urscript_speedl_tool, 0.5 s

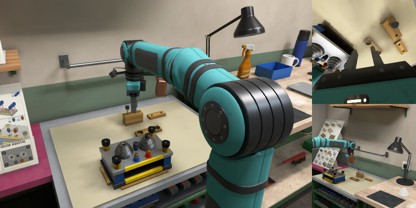R -71 445 839, 0 100 -1, 1 1 100, 39. Camera 601, 2 45 89, 100 -4 0

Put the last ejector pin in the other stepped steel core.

speedl(in_tool([0.065, 0.170, 0.029, 0.00, 0.00, 0.00]), a=5)
rq_move(164)
